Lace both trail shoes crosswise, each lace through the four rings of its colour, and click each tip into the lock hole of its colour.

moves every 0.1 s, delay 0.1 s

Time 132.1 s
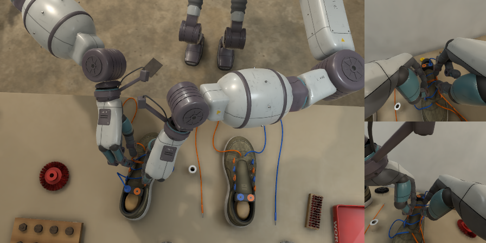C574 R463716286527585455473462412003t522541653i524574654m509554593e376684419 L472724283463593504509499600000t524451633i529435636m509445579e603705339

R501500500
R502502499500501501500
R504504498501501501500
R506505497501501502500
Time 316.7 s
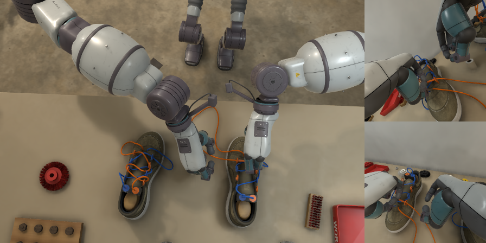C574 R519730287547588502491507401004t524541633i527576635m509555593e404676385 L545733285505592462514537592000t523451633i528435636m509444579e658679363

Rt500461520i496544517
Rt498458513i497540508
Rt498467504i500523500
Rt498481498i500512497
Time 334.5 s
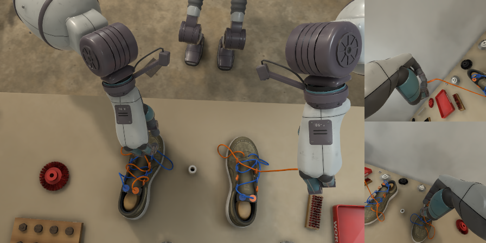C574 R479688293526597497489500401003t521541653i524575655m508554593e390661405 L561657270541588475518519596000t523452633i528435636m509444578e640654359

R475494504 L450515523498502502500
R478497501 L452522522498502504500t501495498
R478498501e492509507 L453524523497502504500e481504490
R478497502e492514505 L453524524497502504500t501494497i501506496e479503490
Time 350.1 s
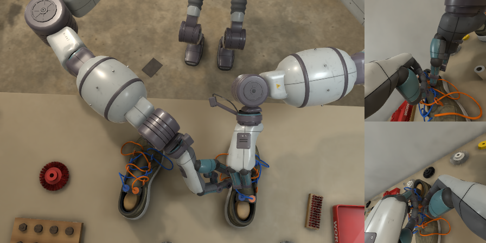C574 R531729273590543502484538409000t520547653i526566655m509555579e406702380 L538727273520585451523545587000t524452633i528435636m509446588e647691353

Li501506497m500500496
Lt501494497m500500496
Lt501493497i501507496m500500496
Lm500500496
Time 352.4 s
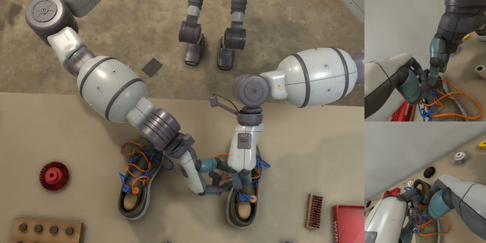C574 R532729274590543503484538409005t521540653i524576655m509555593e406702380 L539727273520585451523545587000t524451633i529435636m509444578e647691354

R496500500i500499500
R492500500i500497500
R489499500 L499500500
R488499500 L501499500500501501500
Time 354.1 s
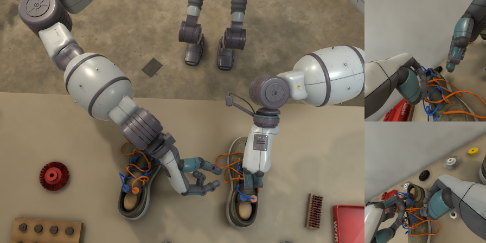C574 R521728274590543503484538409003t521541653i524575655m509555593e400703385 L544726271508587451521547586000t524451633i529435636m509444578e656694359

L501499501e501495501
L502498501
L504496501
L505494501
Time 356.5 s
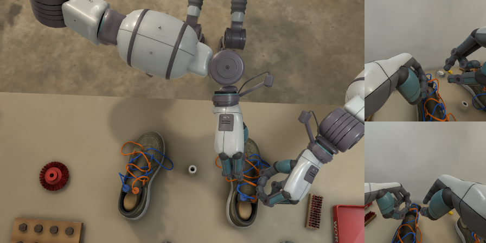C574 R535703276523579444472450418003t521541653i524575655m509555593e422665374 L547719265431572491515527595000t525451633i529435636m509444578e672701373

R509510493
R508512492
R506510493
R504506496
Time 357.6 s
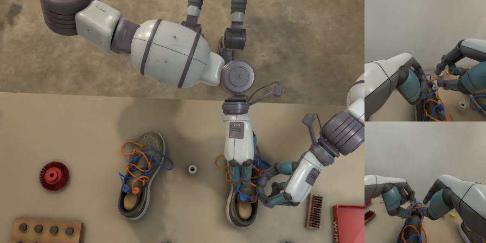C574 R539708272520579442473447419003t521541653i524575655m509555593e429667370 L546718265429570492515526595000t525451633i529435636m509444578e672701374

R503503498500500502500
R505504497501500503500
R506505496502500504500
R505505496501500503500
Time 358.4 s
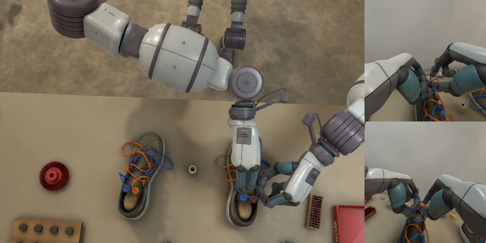C574 R542711270515582444477448418003t521541653i524575655m509555593e434666368 L546718265429570492515526595000t525451633i529435636m509444578e672701374

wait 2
Rt500503500i500498500
Rt500505500i500496500
Rt500505500
Rt500505500i501496500
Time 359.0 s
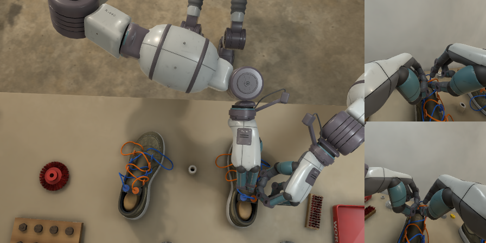C574 R542712269514582444477447418000t521544653i524574655m509555593e434667368 L546718265429570492515526595000t525451633i529435636m509444578e672701374

Rt500505500i501496500
Rt500500499i501496501
Rt500502499i500499500
Rt500507498i500495498m500500499
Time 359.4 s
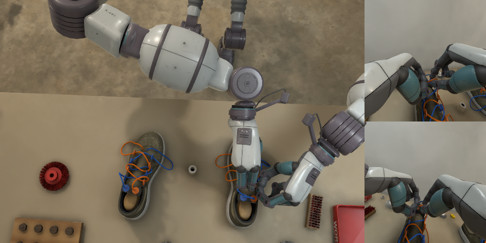C574 R542712269514582444477447418000t521547654i525570655m509555593e434667368 L546718265429570492515526595000t525451633i529435636m509444578e672701374

Rt501513496i501490495m500499496
Rt501516495i502486495
Rm500500496
Ri502487495m500500496
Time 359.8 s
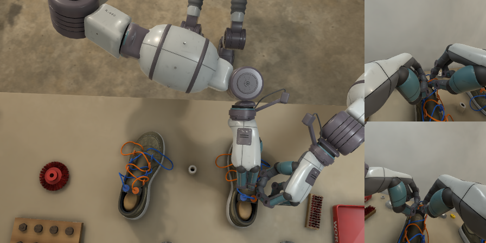C574 R542712269514582444477447418000t521548653i524569655m509554591e434667368 L546718265429570492515526595000t525452633i529435636m509444578e672701374

Rm500500496
Rm500500496
Rm500500496
Lt501495497i500504498
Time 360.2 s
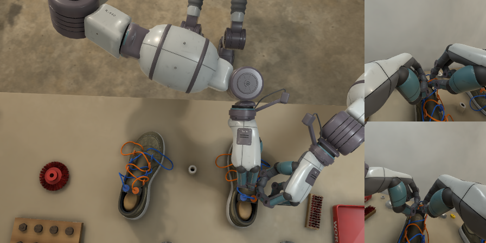C574 R542712269514582444477448418000t521549653i525569654m509554585e434667368 L546718265429570492515526595000t525452633i529435636m509444578e672701374

Rm500500496 Lt499500500i500501500
Lt500501500i500499500
hold
R500500500m500501498 Lt500502500i500498500
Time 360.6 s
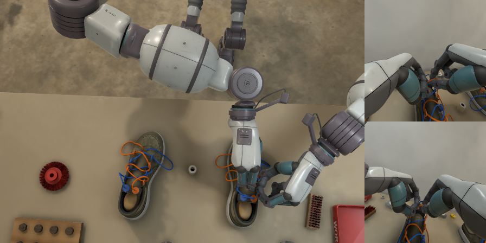C574 R542712269514582444477447418000t520549653i525569654m509554581e434667368 L546718265429570492515526595000t525452633i529435636m509444578e672701374

Lt500504500i499494500m500501506
Lt500507500i499491500m500500507
Li498492500m500500507
Lt500503500m500500507
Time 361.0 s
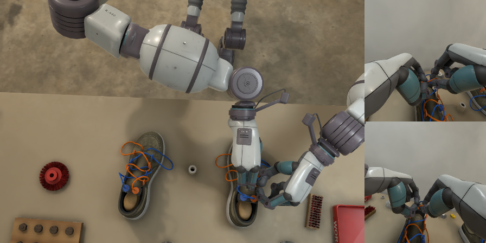C574 R542712269514581444477447418000t520549653i525569654m509555579e434667368 L546718265429570492515526595000t524455633i528431636m509445581e672701374

Lm500501506
Lm500501505
Lm500501503
L501500499
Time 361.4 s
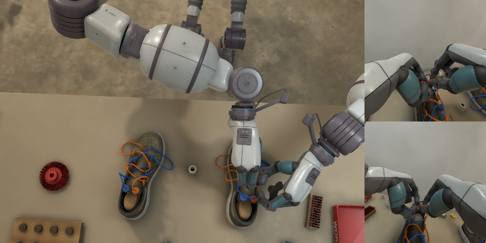C574 R542712269514582444477447418000t520549653i525569654m509555579e434667368 L546718265429570492515526595004t524459633i527425636m509445591e672701374

L503500499m500500501
R500501500 L507501499m500500501
R500502500500500499500 L511503499500499499500
R499505500499500498500 L513506498
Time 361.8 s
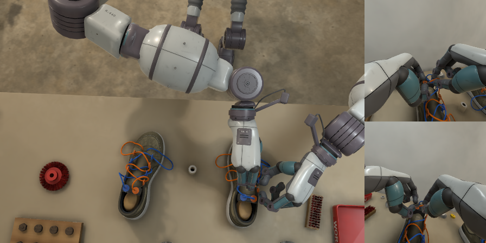C574 R542712269514581444477448418000t520549653i525569654m509555579e434667368 L548719265430571492515526595003t524459633i527425636m509446593e673701374

R498508501499500497500 L514509498500499498500
R498512501499500497500 L515512498500499498500
R498512500498500497500 L514513499500499498500
R499512500498500497500 L511512499500499498500
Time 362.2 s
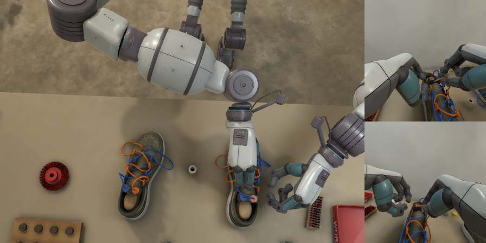C574 R541715270517580443475447419000t520549653i525569654m509555579e433670367 L554722264431572491514526596003t524459633i527425636m509446593e675702377

R500512500 L506509499500499498500
R500510500500500499500 L502506499
R500506500 L499503500
R500504500
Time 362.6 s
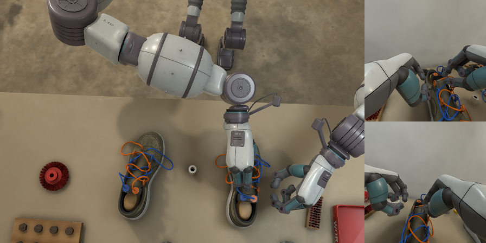C574 R541720269520579441473447420000t520549653i525569654m509555579e432674367 L557727263433574490514525596003t524459633i527425636m509446593e676703378

L499500500
hold
hold
R501501500499499499500 L498500500
R501502500499499498500e497501501 L497501500500499500500
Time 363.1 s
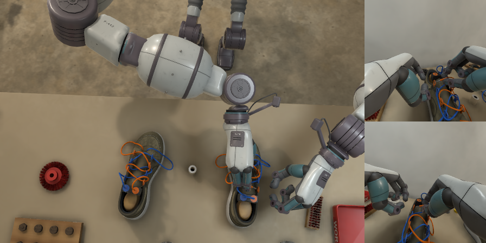C574 R541721269520579441473447420000t520549653i525569654m509555579e432675367 L557727263433574490514525596003t524459633i527425636m509446593e676704378

R502503499499499497500 L495502501501499500500e498498498
R505503497499499497500 L493503501501499500500e497497497
R507504497 L492502500e497497496
R508506497 L492505500
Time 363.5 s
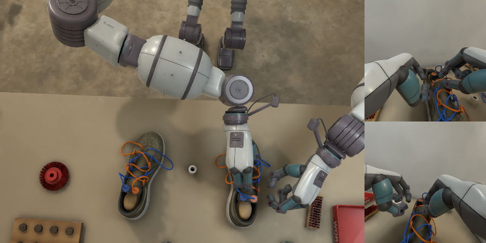C574 R543721269524577441473447420000t520549653i525569654m509555579e431676367 L554727264433574490513525596003t524459633i527425636m509446593e675703377

R508504497 L493504500
R506502498 L493502500
R503502499 L494502500
L496502500
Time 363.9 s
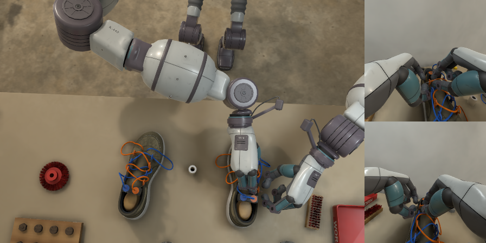C574 R546724268524577441473447420000t520549653i525569654m509555579e434678365 L551729264433574490513525596003t524459633i527425636m509446593e674703375

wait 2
L500500500
hold
Lt500498500i500502500
Lt500495500i501506500
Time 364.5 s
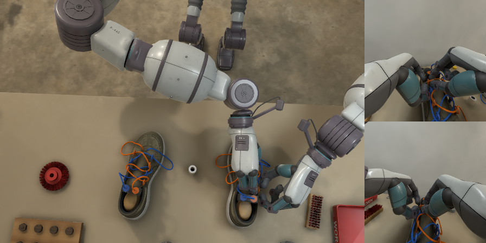C574 R546724268524577441473447420000t520549653i525569654m509555579e434678365 L550730264433574490513525596003t524459633i527425636m509446593e673704375

hold
Lt500496500i501506500
Lt500497500i501506500
Lt499497500
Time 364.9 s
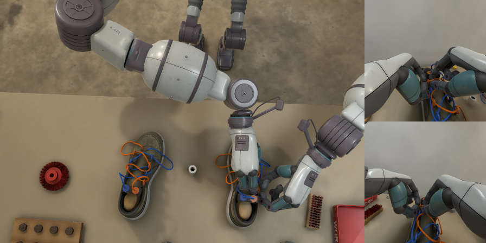C574 R546724267524577441473447420000t520549653i525569654m509555579e434678365 L550730264433574490512525596000t524454633i528431636m509446593e673704375

Lt500496500
Lt500496500i500502499
Lt500498499i500504498
Lt500498498i500505497m500500497
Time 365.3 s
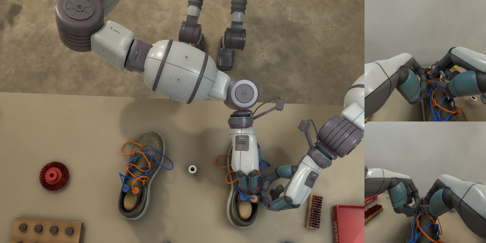C574 R546724267524577441473447420000t520549653i525569654m509555579e434678365 L550730264433574490512525596000t524451634i528434636m509446593e673704375

Lt501497498m500500496
hold
Lm500500497
Rt501497499i500499500
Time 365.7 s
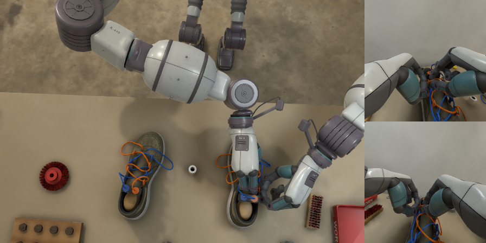C574 R546724267524577441473447420000t520549653i525569654m509555579e434678365 L550730264433574490512525596000t524451633i528435636m509446589e674704375

Rt502497499i500499500
Rt503497499i500499500
Rt502496499i500500499 Lt500496498i501505498m500500498
Rt502494500
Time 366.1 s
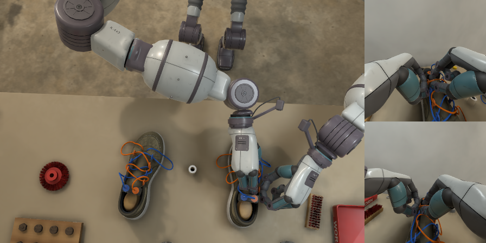C574 R546724267524577441473447420000t521545652i525569655m509555579e434678365 L551730264433574490512525596000t524451634i528435636m509446588e674704375

Rt500491501 Lt500495497i501506497m500500497
Rt497492501i500500501
Rt497496501i500500501 Lt501493496i501507496m500500497
Rt497499500
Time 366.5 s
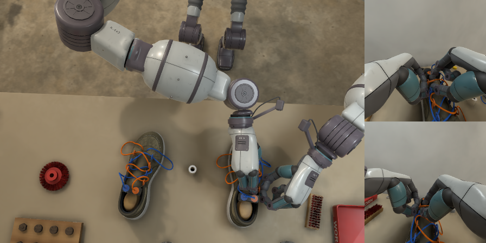C574 R546724267524577441473447420004t522538652i525569654m509555579e434678365 L551730264433574490512525596000t524452633i528435636m509446585e674704375

R500500500t498500500
Lt502491495i502508495m500499498
hold
Li502509495m500499497
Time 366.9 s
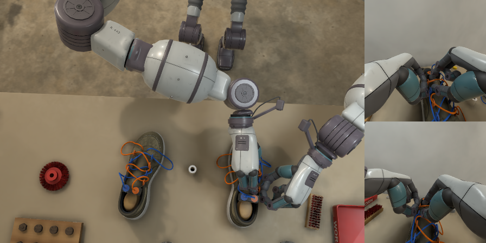C574 R546724267524577441473447420005t519537653i525569655m509555579e434678365 L551730264433574490512525596000t524452633i528435636m509445582e674704375

hold
hold
R499498502
R498496504
R496494506
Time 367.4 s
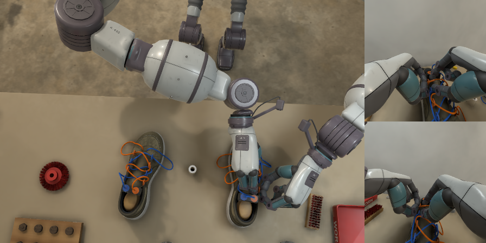C574 R546724268524577441473447420005t519537653i525570655m509555579e434678365 L551730264433574490512525596000t524452633i529435636m509444580e674704375

R494492507 L499500501500500499500
R493491508 L501500500499500497500
R494491507 L503500499499499495500
R495492506500500501500t500499500 L505500498499499493500t501492496i501507496m500500499
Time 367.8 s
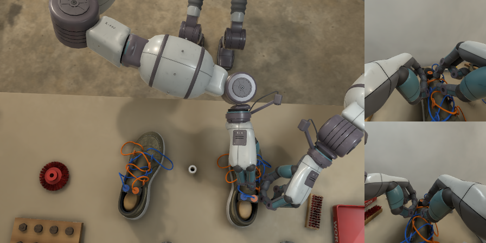C574 R544720271524577440473446420005t519537653i525569655m509555579e431676367 L551730264435575489513525596000t524452633i529435636m509444580e673704375

R496493506 L507500498499499492500t500494497i500505497
R496493505 L507500498499499491500t500495498i500504498
R495493505 L507500498498499491500
R496494504 L505500499499499493500
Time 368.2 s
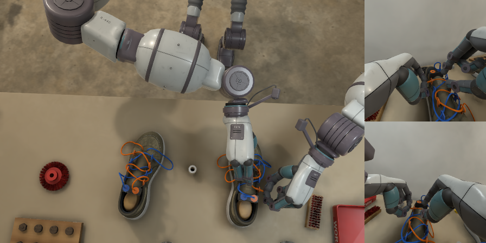C574 R542717273523577440473446420006t519536653i525569655m509555579e429674368 L554730263444582487514525596000t524452633i528435636m509444579e673702374

R498496503 L504500499499500496500
L502500499499500498500
hold
hold
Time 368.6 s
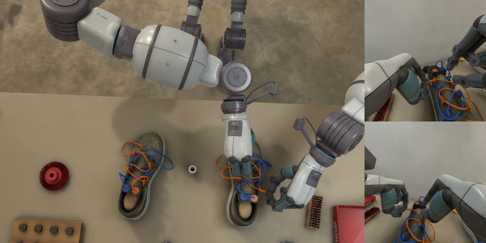C574 R541715275523577440473446420006t519536653i525569655m509555579e428673369 L556730262450585485515526595000t524451634i528435636m509444579e673701374

hold
hold
Rt502505501i499506500m500499510 L501500500
L503500499
L505499497
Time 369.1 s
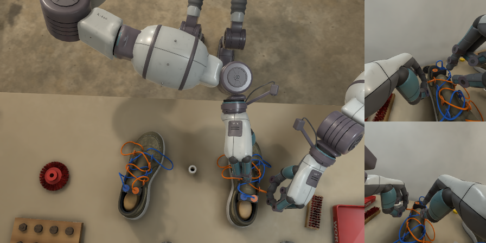C574 R541715275523577440473446420005t520538653i524572655m509554583e428673369 L556730262450585485515526595000t524451634i528435636m509444579e673700374

Rt501502500 L507499496
Rm500500503 L508499496
L509499495
Rm500500503 L508497495500500498500
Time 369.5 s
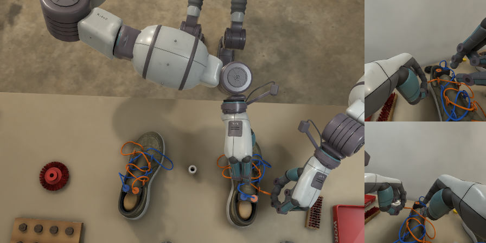C574 R541715275523577440473446420003t521541653i524575655m509554589e428673369 L559730261450585485515526595000t524451634i528435636m509444579e673701375

Rm500500503 L507496494500501495500e498491498
L505492492499502490500
L504489491499502486500
L502487491498502483500t501495497
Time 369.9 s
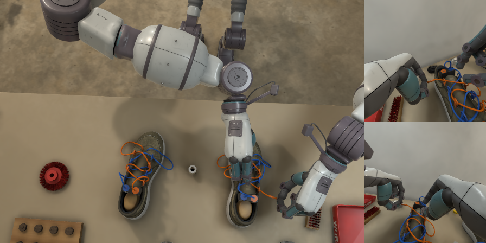C574 R541715275523577440473446420003t521541653i524575655m509554593e428673369 L563728257459590485520525595000t524451634i528435636m509444579e672697373

R499499500 L503486490498503482500
R498496499501499499500 L503485490498503483500t502494496i501505497
R496493499504498498500 L505484489498502485500t502493496i501506496
R492486498508496498500 L506481486497502488500t502494497i501505497e487483490
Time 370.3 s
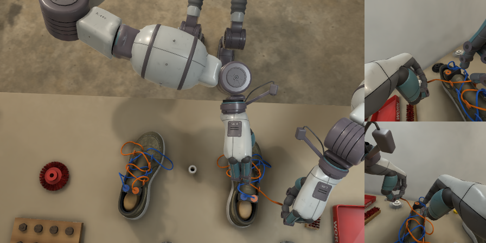C574 R540714274525577442473448419003t521541653i524575655m509554593e427672369 L565722253482597483529522593000t524451633i528435636m509444579e666691368

R488479496512493497500e484483514 L509479484497503490500t501495497e488482492
R486475496514492496500e483479516 L510478483497503491500i501504498
R487472496514492496500e485481515 L510478484498502493500
R494478497512493495500e494485509 L509484491501500497500t501494497i500505498
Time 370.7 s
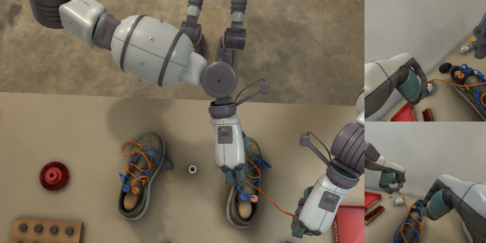C574 R536707273532584456478461410003t521541653i524575655m509554593e421666374 L569714246494598480536521591000t524452633i528435636m509444579e661684364

R501481496509495495500e498490505 L508487499504498503500t501495497i500504498
R512484498505498495500e507494498 L505492510509497511500
R520489500502501495500 L504497518513495517500
R524491500501502496500 L504500522515494520500
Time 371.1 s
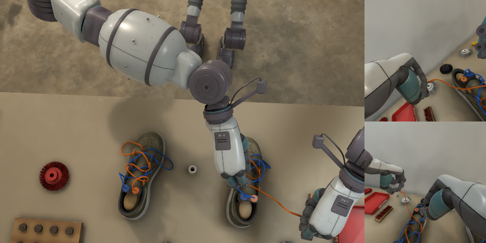C574 R538698273542586471482476404003t521541653i524575655m509554593e421662376 L571708248487598489532515594000t524452633i528435636m509444579e660682364

R525491499501502496500 L503501523515494521500t501494496i501505497
R524492499500502495500 L502500523515494521500t501493496i501506497
R523492499500502495500 L501501524516494520500t502492496i502507496e516510514
R522492499500502496500 L502502523516495519500t502491495i502508496e516509515
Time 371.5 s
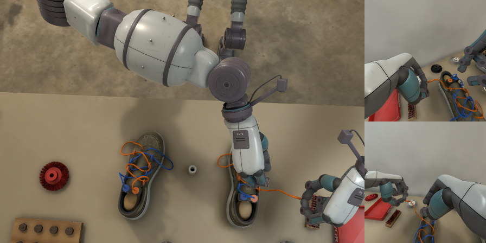C574 R549695273546584470478479405003t521541653i524575655m509554593e428661373 L572708258458590508520501598000t524452633i528435636m509444579e667688369

R523493500500502496500 L502501521514495518500t502490495i502508495
R520500499 L502502515510496514500
R516505497500501498500 L501502509506498509500t501491495i500507496
R511510495 Lt501492496
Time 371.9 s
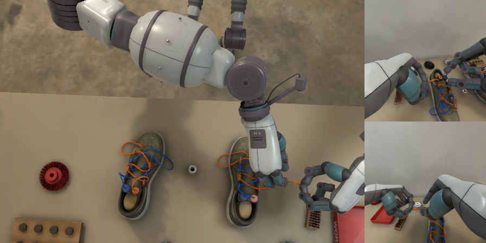C574 R558693272549581470475480405003t521541653i524575655m509554593e435661369 L572708267438576519515488598000t524451634i530435636m509444579e673692375

R509511496 L499500501501500501500t500495497i499504498
R507509497 L499500500501500500500t501495497
R505506498
R503504499
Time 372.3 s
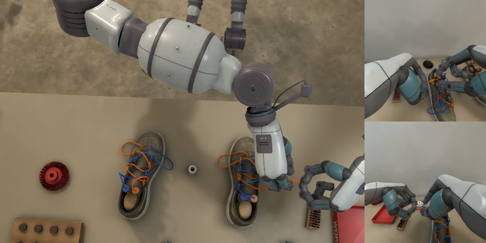C574 R562697271550581470474480405003t521541653i524575655m509554593e439663367 L571708267436574521515486598000t523452633i528435636m509444579e674692375

hold
hold
hold
R501501499500499500500
R502502499501499500500
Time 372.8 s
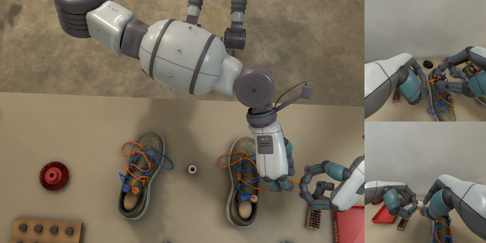C574 R563697270550581469474480405003t521541653i524575655m509554593e439664366 L571708267436574521515486598000t523452633i528435636m509444579e674692375

R503505498501498500500
R505506498501498500500
R505507497501498500500
R504506498
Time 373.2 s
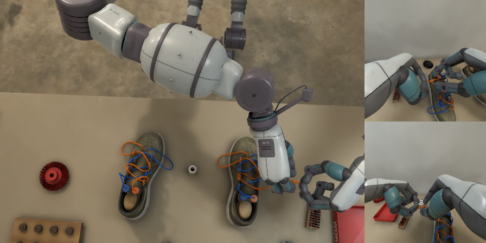C574 R564700270551581472477482404003t521541653i524575655m509554593e440665366 L571708267436574521515486598000t523452633i528435636m509444579e674692375

R502504498
R502502499
hold
R500501500
